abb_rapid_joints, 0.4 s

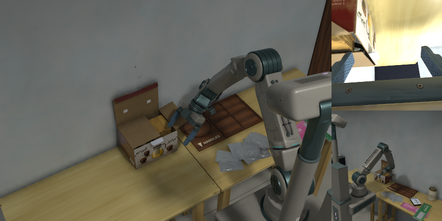R joints 13 40 15 106 46 48 51, 557 134 914, -2 67 -75, -100 -3 0, 110. Torso joints 527. Base. Camera -489 733 2214, 64 -33 -70, -49 -87 -3
MoveAbsJ [13.1,40.4,14.9,105.9,46.1,47.6,51.1], vmax, fine, tool0;
g_MoveTo 110.0;
Set_torso [526.9];
Set_base [0.0,0.0,0.0];

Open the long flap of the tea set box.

MoveAbsJ [12.5,41.7,15.5,105.8,47.0,46.1,50.5], vmax, fine, tool0;
Set_base [-0.1,0.0,0.0];
